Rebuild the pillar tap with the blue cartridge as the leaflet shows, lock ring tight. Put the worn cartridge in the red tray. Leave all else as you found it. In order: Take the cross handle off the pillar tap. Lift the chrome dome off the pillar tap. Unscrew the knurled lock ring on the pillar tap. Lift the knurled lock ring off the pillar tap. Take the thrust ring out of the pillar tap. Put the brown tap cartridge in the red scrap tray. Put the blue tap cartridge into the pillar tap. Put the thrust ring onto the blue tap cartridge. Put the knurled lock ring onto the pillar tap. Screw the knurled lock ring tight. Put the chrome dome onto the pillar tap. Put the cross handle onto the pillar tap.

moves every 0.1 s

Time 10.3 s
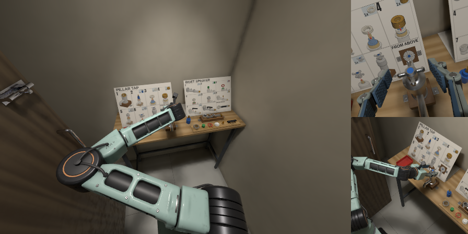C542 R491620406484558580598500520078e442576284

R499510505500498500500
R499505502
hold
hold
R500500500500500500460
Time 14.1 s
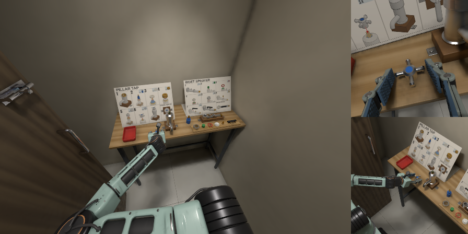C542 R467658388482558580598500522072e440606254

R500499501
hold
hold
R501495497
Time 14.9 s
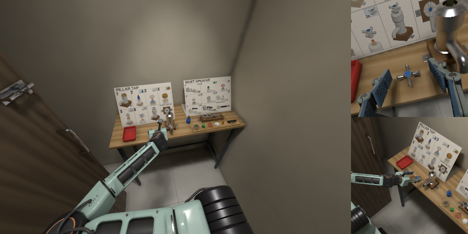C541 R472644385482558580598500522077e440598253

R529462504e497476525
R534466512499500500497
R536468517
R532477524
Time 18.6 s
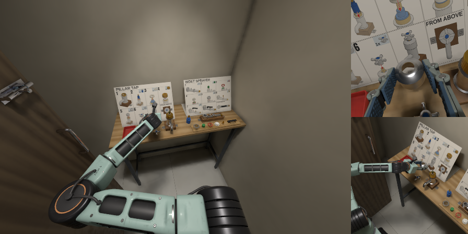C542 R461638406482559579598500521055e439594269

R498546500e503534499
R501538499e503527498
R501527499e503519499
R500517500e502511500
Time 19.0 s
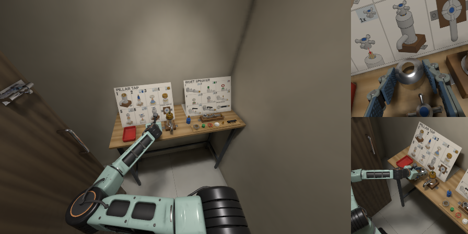C542 R461655406482559579598500522055e440607269

R500511500e501506500
R500505500e500502499
Re500501500
hold
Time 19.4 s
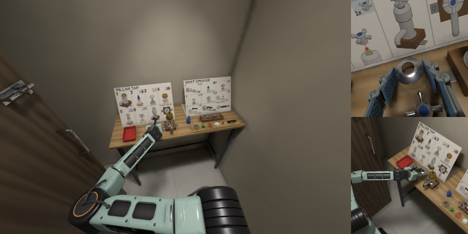C541 R460658406482559579598500522055e441608269

hold
R500501500499500500519
hold
hold
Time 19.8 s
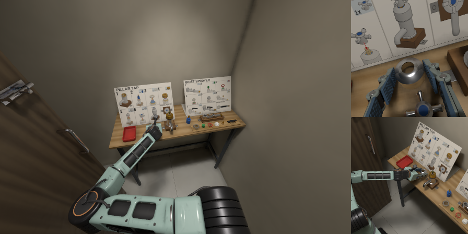C542 R460658406482559578598500522061e441608269

hold
hold
hold
R500497500
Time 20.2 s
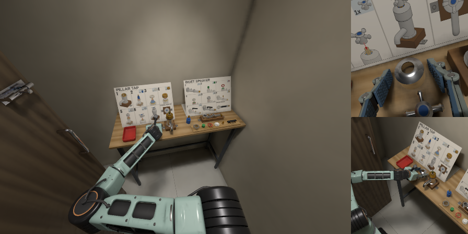C542 R460658406482560578598501522074e441608269

R501486497498499498500
R501474494495497497500
R501460492491495496500e496455510
R501451491488494495500
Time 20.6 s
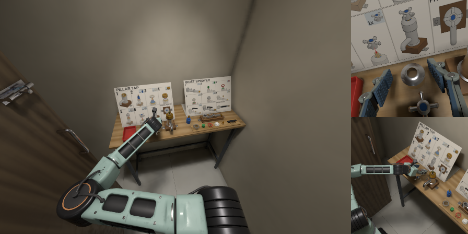C542 R461645403481567572596498527074e439596271

R504448490487493494500e502446515
R507449492486492493500e506453520
R512458496485492492500
R517469500485492492497
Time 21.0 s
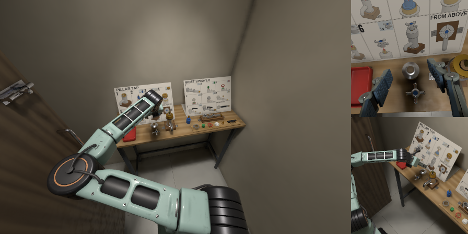C541 R465625400483583554592494539074e441575280

R520476504485492493500
R523482507484491493495
R525487509484491492500
R526491510485492492500
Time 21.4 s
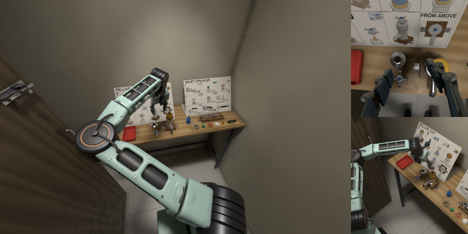C542 R475618403488595530586494552069e450564298

R525495509485492493500e525496543
R526498510485492493496
R527507510485492493500
R525515509486492494500
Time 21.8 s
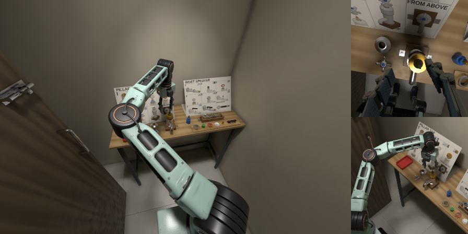C542 R487619407497600506578498562065e462563318

R516526507491494496500
R508532504496497498500
R502525501499499499500
R501515500
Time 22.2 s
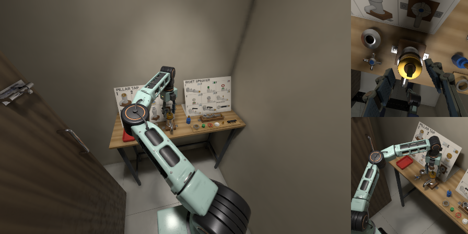C542 R491630409500600499575501566065e467569325

R500506500
hold
hold
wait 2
R499501501
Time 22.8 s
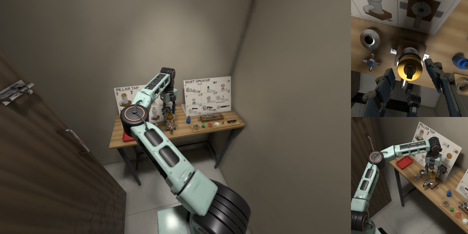C542 R490631409500600500575500566065e466570325

R499502503500501500500
R500501502500505500500e501505503
R500500501500508500460
R500500500500506500460
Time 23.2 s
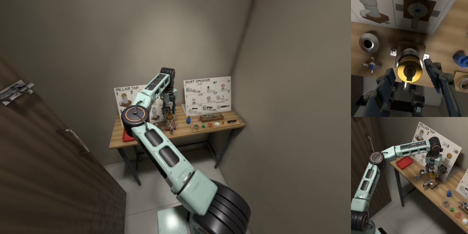C542 R490631410500600500580500560058e466571325

R500500500500503500460
R500500500500500500460
R500500500500496500490
R500500500500479500490
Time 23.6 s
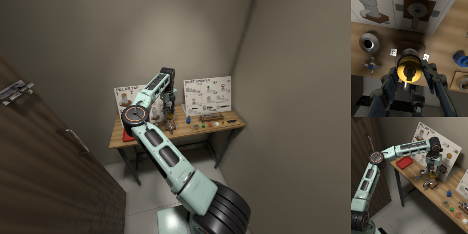C542 R490631410500600500577500564047e466571325

R500500500500461500490
R500500500500452500500e500497499
R500500500500450500500
R500500500500451500500
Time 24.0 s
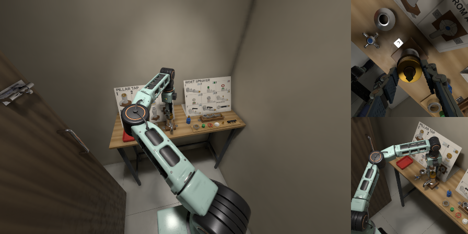C541 R490631409501600500516500599047e466569325

R500500500500450500500
R500500501500450500500e501496499
R500501501500451501500
R500501501500451501500
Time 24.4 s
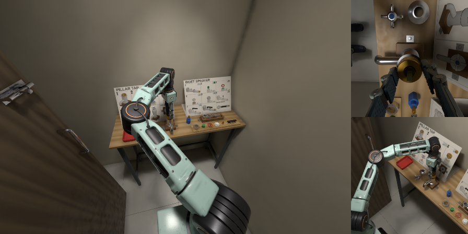C541 R490631409501600500444501583047e467566325

R500501501500454500500e500496498
R500501501501471500500
R500501501500490500500
hold
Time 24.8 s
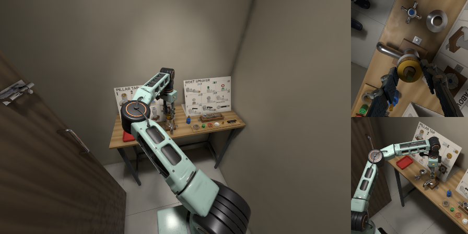C541 R490631409501600500419501558047e467565324

hold
R500501501500500500512
hold
hold
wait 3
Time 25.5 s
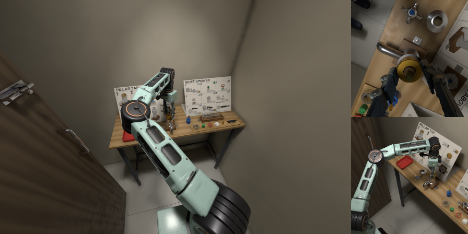C541 R490631409501600500419501558051e467565324

hold
hold
R500499500500504500500
R500500500500523500500
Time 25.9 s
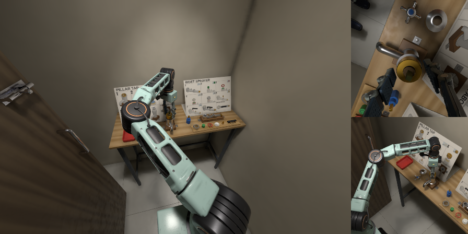C542 R490631409501600500420501560060e467565324

R500500500500544500500
R500500500500552500500e498508501
R500500500500554500500
R500501500500554500500
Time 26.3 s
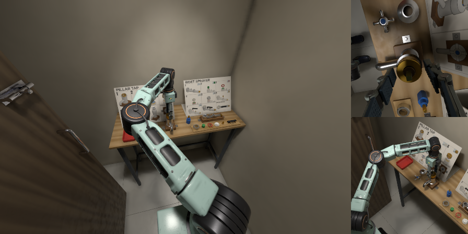C542 R490631409500600500482500598060e467568325

R500500500500554500500e499507502
R500500500500555500500
R500500500500553499500
R500500500500554500500
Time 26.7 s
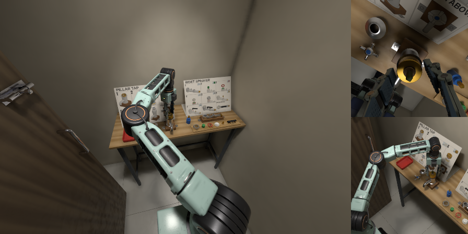C542 R490632409500600500560500580060e466570325

R500500500500554500500e500505502
R500500500499554500500
R500500500499555500500e500506501
R500500500500554500500
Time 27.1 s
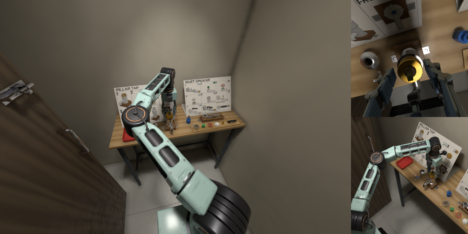C542 R490631409500600499599501511060e466572326

R500500500500555500500
R500500500500553500500e499505501
R500500500500554499500
R500500500499555499500
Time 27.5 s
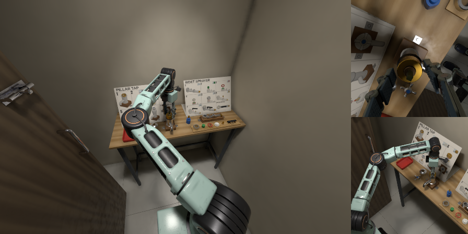C542 R490632409500600500575500434060e466574326

R500500500500554500500
R501500501500554500500e500505501
R500500500500554500500
R500501500500554500500
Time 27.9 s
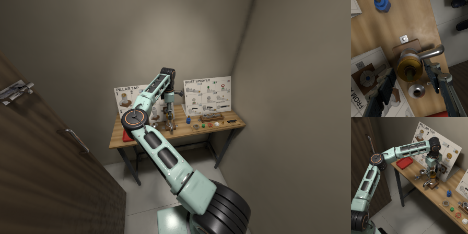C542 R490631410500600500502500400060e465575326

R500500500500555500500e500504502
R500500500499554500500
R500500500499555500500
R500500500500554500500
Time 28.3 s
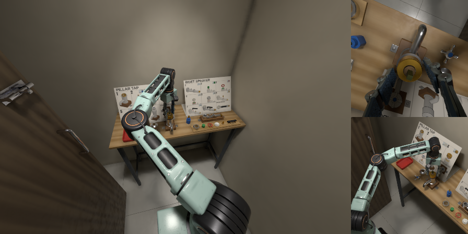C542 R490631409500600500428500431060e465576326

R500500500500555500500e499503499
R500500500500555500500
R500500500500551500460
R500500500500532500460e500503501
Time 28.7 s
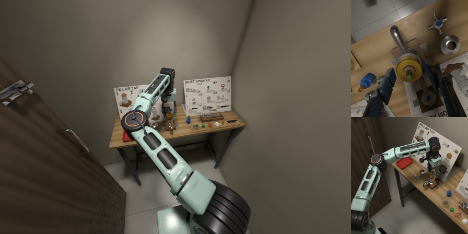C542 R490631409500600501400500505060e465577326

R500500500500511500460
R500500500500502500460
R499500500500496500490
R499500500500476500490
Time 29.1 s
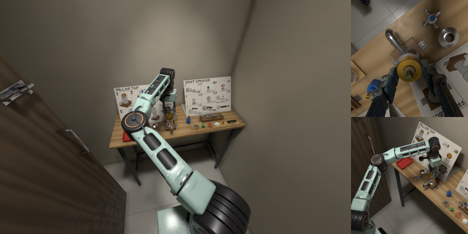C542 R490632410501600501401500513047e465578326

R499500500500455500490
R500500500500446500500e500500500
R500500500500445500500
R500500500500446500500
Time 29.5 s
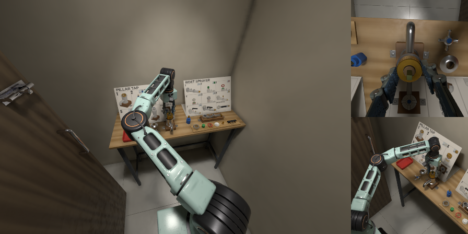C542 R490631410500600501419501442047e465577326

R500500500500447501500
R500500500500446501500e501498500
R500500500500445500500
R500500501500445500500
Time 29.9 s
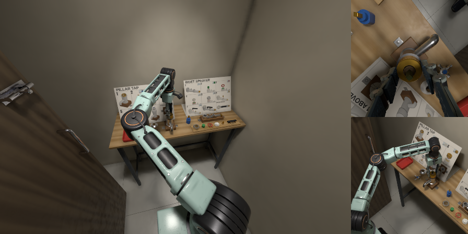C542 R490631409500600501487500401047e465575326

R500501501500446500500e501497500
R500501501500445501500
R500501501500445501500e501500500
R500501501500446500500
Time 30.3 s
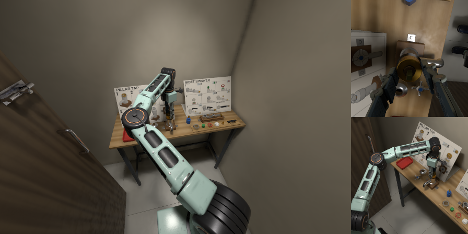C541 R490631409499600500565500424047e466574326

R500501501501446500500
R500501501501445500500
R500501501501445501500e500498500
R499501501500447501500
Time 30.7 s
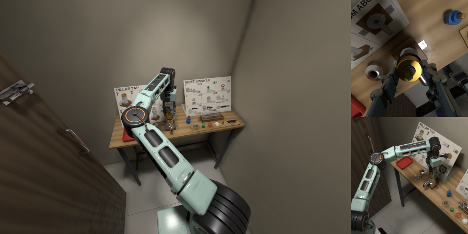C541 R490631409500600499600500496047e466572326

R499501501500446501500
R499501501501445501500e500497499
R499501501501445501500
R499501501500445501500
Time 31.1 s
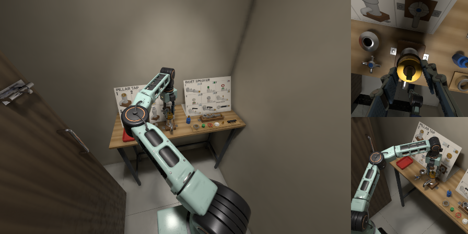C541 R490631409501600500571500571047e466571325

R499501501500445501500
R499501501500446501500e500497499
R499501501500445501500
R499501501500446500500
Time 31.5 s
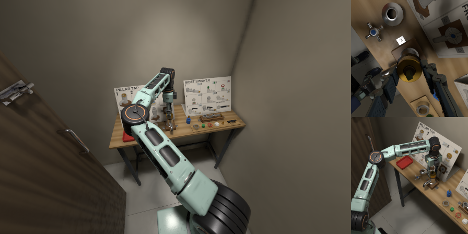C541 R491631410501600500495500600047e466569325

R499501501500446500500
R499501501500445501500e501495498
R499501500500449501500
R499501500500468500500
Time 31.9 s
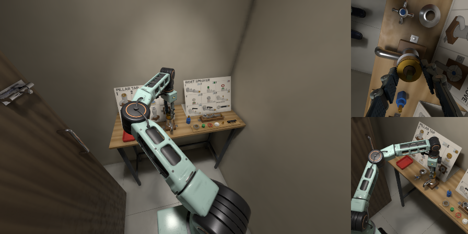C541 R490631410501600500424500566047e467565324

R499501500500490500500
hold
hold
R499501500500500500513
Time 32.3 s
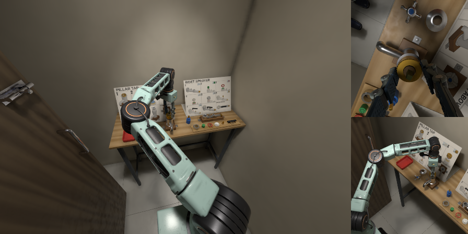C541 R490631410501600500419501559047e467565324

hold
hold
hold
hold
hold
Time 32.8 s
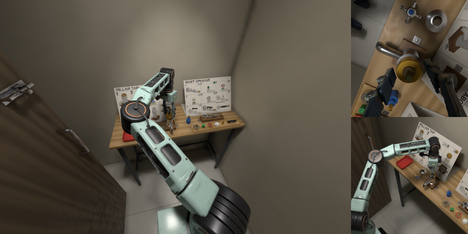C542 R490631409501600500419501558060e467565324

R500500500500512500500
R500500500500534500500
R500500500500549500500e499508503
R500500500500555500500
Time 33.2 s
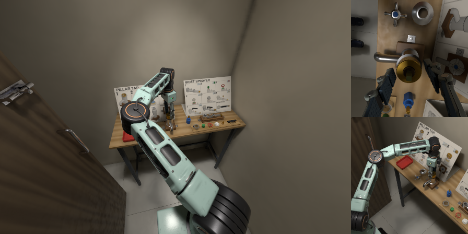C541 R490631409501600500452500588060e467567324

R500501501500554500500
R500500500500554500500e500506503
R500500500500554500500
R500500500500555500500
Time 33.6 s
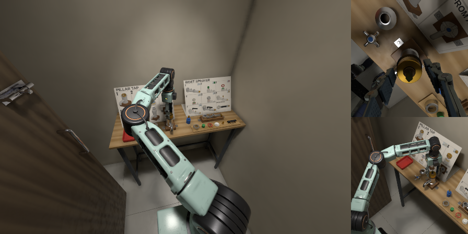C542 R490631410501600500532500595060e466569325

R501500500500555500500e500507503
R501500500500555500500
R500501500500554500500
R499500500500555500500
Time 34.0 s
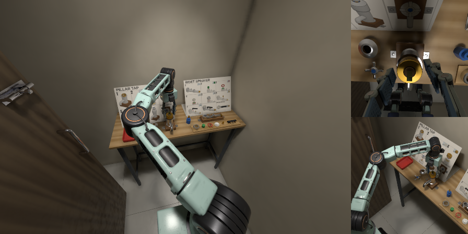C542 R490631410500600500591500540060e466571325

R500500500500555500500e499506501
R500500500500555500500
R500500500499554500500
R500500500499555500500
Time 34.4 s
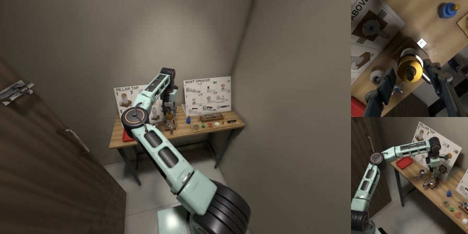C541 R490631410499600500592500460060e466573326

R500500500500555500500e499506501
R500500500500554500500
R500500500500554499500
R500500500500554500500
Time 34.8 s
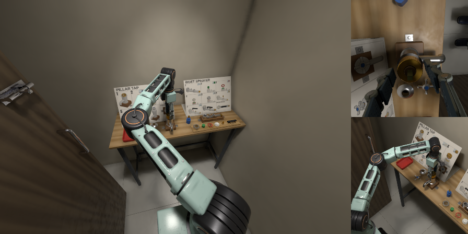C542 R490631410500600500533500406060e465575326

R500500500500555500500e500504502
R500500500499554500500
R500501500499554500500
R500500500500555500500e499504500
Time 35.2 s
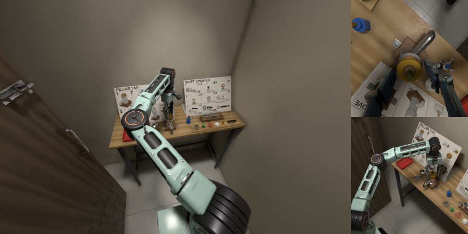C542 R490631410500600500452500412060e465576326

R500500500500554500500
R500500500500554500500
R501500500500555500500e500503501
R500500500500554500500
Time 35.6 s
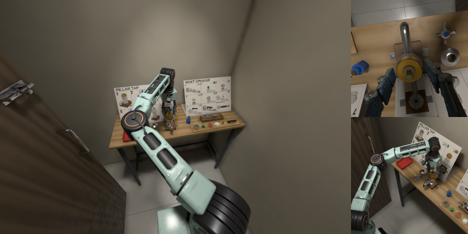C541 R490631410500600501403500476060e465577326

R500500500499542500460
R500500500500521500460
R500500500500505500460
R500500500500500500460
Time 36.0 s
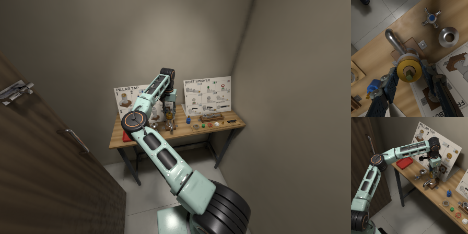C541 R490631410500600501401500515047e465577326

R499500500500487500490
R499500500500465500490e500500500
R499500500500450500490
R500500500500446500500e500499500
